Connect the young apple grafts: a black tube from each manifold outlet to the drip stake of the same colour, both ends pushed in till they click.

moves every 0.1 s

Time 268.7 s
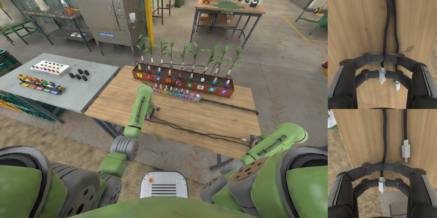C555 R640675296500600500536500593000t521496628i518507630m482511628r482487630e575628257 L475675357500600500461500408000t519508629i518495629m482488628r482512627e460622282 E500555

Rt497524478r500538465 L499500499
hold
hold
hold
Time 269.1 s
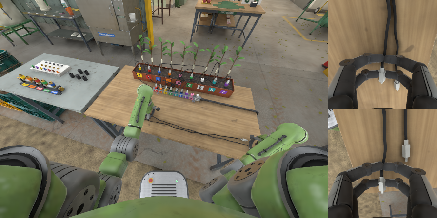C555 R640675296500600500536500593000t521496628i518507631m482511628r482487630e575628257 L475675357500600500461500408000t517508629i518495629m482488628r482512627e460622282 E500555

hold
R498483502501500499500 L502487497
R497466507502501498500 L505474496500499499500
R495456517505500498500 L506462497500498498500
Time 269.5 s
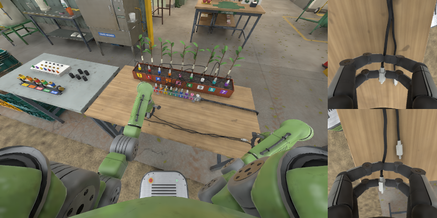C555 R639666298502600502537497593000t521496628i518507631m482511628r482487630e575625257 L476668357501600500462500408000t517508629i518495629m482488628r482512627e460620282 E500555

R491458527509498498500 L507460498501497497500e501487504
R484469539512497500500e500492503 L509467504504494492500e498492501
R477480548515497503500 L510479508507490487500
R471486552516496505500 L509486511508488485500
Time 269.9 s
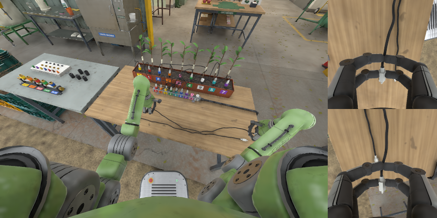C555 R632655316500598520533481592000t521496628i518507631m482511628r482487630e574621260 L481657359513599508472511405000t517508628i518495629m482488628r482512627e459617282 E500555

R468485551517496506500 L508487511508488484500
R466483549517496507500 L507486512508488484500
R464481546517496508500 L507485513508488484500
R462480544516496508500 L508483515508488483500
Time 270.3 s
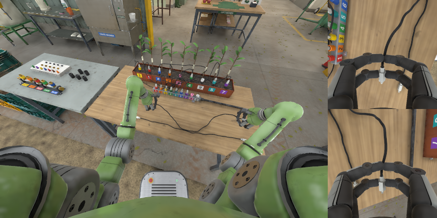C555 R618648337490590541531464588000t521496628i518507631m482511628r482487630e573621262 L485650365532592522493526404000t517508629i518495629m482488628r482512627e456619279 E500555

R460479542516496509500 L509483516508489483500
R458478540515496510500 L509483517507489483500
R457478538514496511500 L510483519507489482500
R455478536513497512500 L509481522507489482500
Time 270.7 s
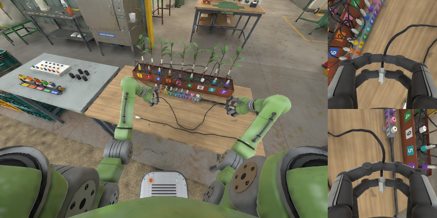C555 R603640352477580555532452582000t521496628i518507631m482511628r482487630e570620264 L489644372547581535513533407000t517508629i518495629m482488628r482512627e455621278 E500555

R453478534513497513500 L508482523507489482500
R452477531512498514500i500461459e494505505 L507482525506489482500
R451478530511499515500 L506483526506489482500
R449479529509500516500 L504482527506488482500
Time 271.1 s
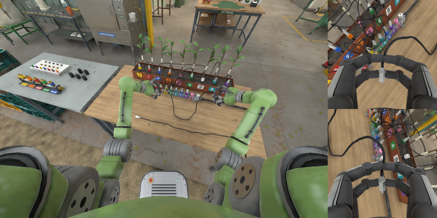C555 R580628368460562567541446574000t522495629i518508632m482511629r482487630e567620267 L493634385560561552539534415000t517508629i518495629m482488628r482512627e453622280 E500555

R448480529508500517500 L501480527506488483500
R447483527507501518500 L498480526507488483500
R447485527505502519500 L495479525507487483500
R446486526504504520500 L491478524507487483500
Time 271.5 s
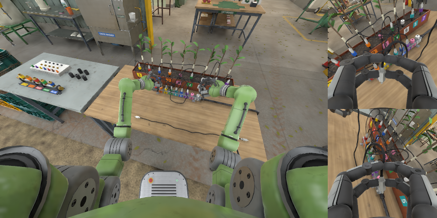C555 R558621380448545572555453569000t522495629i518508632m482511629r482487630e563622269 L493625397562541567561528426000t517508629i518495629m482488628r482512627e453623281 E500555

R445486525504504521500 L488477523507487484500
R444485523503504521500 L485478521506487484500
R443484521503504521500 L483477519506487483500
R443483518502504522500 L480477517507487483500
